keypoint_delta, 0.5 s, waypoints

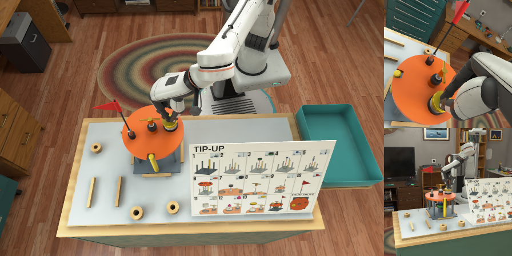R -83 685 430, -1 100 -5, -95 1 31, 0, tips 21 57 176, 26 71 178, 9 64 89, -15 61 80, -31 59 72. Camera 892, -1 87 49, 100 1 0

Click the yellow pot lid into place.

R499495498531500493467500514t501468501i496533501m500498510r500496513l501498507
